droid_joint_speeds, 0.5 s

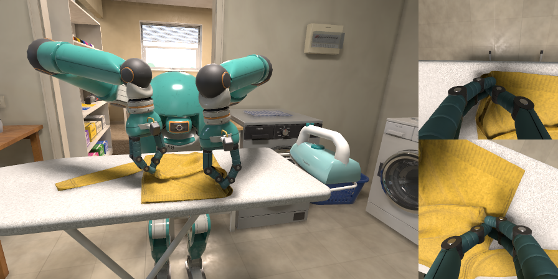R joints 136 62 -98 97 -65 76 -56, 526 -113 924, 0 10 -100, 42 -90 -9, 0, tips 0 -3 144, 12 2 146, -12 5 147. L joints 136 33 -104 56 -65 88 -47, 623 59 915, 1 15 -99, -6 -99 -15, 0, tips 0 3 145, 12 4 144, -12 -7 147. Torso joints 368. Camera 1114 -94 1165, -94 22 -28, 22 98 2

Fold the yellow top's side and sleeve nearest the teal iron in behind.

[-0.04, 0.14, 0.01, 0.08, -0.02, -0.02, -0.06, 1.00, 0.000, 0.000, 0.000, 0.000, 0.000, 0.000, 0.000, 0.000, 0.000, 0.01, -0.25, -0.08, -0.21, -0.07, 0.14, 0.02, 1.00, 0.000, 0.000, 0.000, 0.000, 0.000, 0.000, 0.000, 0.000, 0.000, 0.000]
